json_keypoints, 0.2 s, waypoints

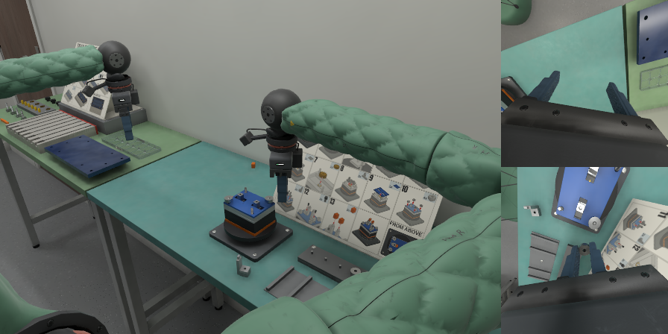R 742 -50 992, -1 0 -100, 94 34 -1, 19. L 785 460 1063, 0 0 -100, 71 71 0, 88. Camera 6 -388 1487, 77 44 -46, 47 -88 -5
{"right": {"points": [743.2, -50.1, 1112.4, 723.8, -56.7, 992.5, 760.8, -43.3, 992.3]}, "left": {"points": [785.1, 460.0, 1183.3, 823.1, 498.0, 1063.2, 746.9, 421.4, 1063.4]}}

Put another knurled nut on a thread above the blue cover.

{"right": {"points": [757.9, 5.3, 1121.9, 750.5, -0.8, 1001.8, 765.9, 12.0, 1001.9]}, "left": {"points": [785.0, 460.0, 1183.2, 823.1, 498.0, 1063.1, 746.8, 421.4, 1063.3]}}
